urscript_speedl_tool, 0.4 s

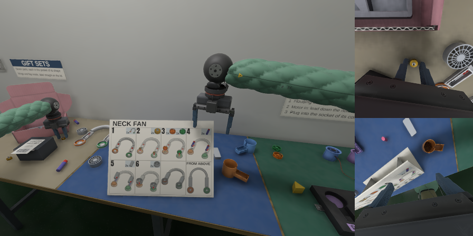R 125 284 476, 0 100 0, 92 0 -38, 110. L -712 529 771, 0 100 0, 95 0 30, 30. Base. Camera 550, 0 46 89, 100 0 0

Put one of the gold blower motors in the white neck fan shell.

speedl(in_tool([0.000, 0.000, 0.000, 0.00, 0.00, 0.00]), a=5) # right
rq_move(0) # right
speedl(in_tool([-0.001, 0.000, 0.010, 0.00, -0.01, 0.00]), a=5) # left
rq_move(255) # left
set_base([0.000, 0.000, 0.000])
